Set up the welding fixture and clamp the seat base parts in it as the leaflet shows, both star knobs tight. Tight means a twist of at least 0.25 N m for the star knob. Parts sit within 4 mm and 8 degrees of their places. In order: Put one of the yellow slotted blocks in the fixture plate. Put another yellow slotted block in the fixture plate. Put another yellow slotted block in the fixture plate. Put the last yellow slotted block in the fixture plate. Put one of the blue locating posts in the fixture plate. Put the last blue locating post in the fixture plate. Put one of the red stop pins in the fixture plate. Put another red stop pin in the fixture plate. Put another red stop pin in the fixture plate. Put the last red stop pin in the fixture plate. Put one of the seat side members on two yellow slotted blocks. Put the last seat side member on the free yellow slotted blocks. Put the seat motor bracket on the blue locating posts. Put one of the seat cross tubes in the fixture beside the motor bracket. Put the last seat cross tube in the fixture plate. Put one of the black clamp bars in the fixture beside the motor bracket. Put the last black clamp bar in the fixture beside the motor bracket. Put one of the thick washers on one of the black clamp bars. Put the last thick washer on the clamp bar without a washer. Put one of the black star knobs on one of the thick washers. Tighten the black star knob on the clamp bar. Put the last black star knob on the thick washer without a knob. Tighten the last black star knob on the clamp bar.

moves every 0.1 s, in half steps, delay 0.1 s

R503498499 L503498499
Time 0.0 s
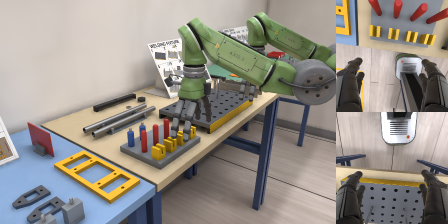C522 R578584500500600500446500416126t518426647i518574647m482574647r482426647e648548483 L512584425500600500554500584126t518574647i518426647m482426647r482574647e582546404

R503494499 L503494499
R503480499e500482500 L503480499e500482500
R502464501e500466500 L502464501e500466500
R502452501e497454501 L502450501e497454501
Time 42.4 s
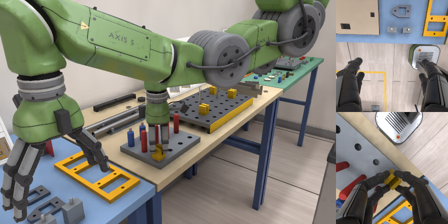C522 R487602425500600500508500400007t519489647i518512647m482512646r482490646e561539447 L450568338500600500563500577126t518574647i518426647m482426647r482574647e517525371

Rt500511495i500483493m500484494r500516493
R502492501m500485494
R504480502
R504470502
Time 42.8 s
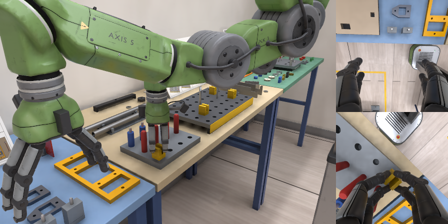C522 R487601425500600500508500400005t519490646i518511646m482511646r482491646e561539447 L450568338500600500563500577126t518574647i518426647m482426647r482574647e517525371

R503468499
R504464502
R508456506
R524456524t499511495i500482492m500484493r500517492
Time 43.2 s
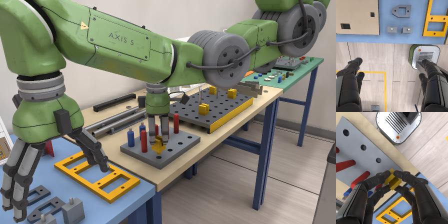C522 R487594425500600500508500400005t519490646i518511646m482511646r482491646e561538448 L450568338500600500563500577126t518574647i518426647m482426647r482574647e517525371

R547468547t499513494i500480490m500482491r500519491
R563480565t499514493i500478489m500480490r500521489
R567492576t499515493i500477488m500479489r500522489
R565498580
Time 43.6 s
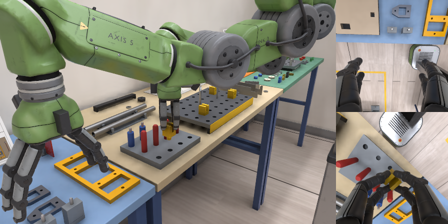C522 R497587436499600499508500400004t519491646i518511646m482510646r482491646e569540452 L450568338500600500563500577126t518574647i518426647m482426647r482574647e517525371

R562500582
R554500585
R548500589501498498500
R542500593
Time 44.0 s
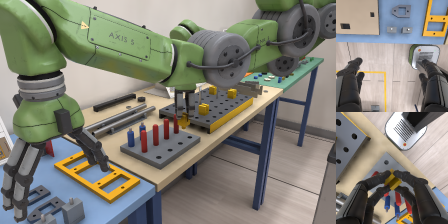C522 R509587455499600499508499400004t519491646i518511646m482510646r482491646e583544459 L450568338500600500563500577126t518574647i518426647m482426647r482574647e517525371

R535500599e529492519
R526500599
R519500600
R512502602503498499500
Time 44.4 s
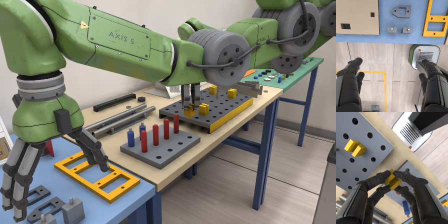C522 R515587476500600499509499400004t519491646i518511646m482510646r482491646e589543464 L450568338500600500563500577126t518574647i518426647m482426647r482574647e517524371

R504498603
R498498602
R491498599
R490500592
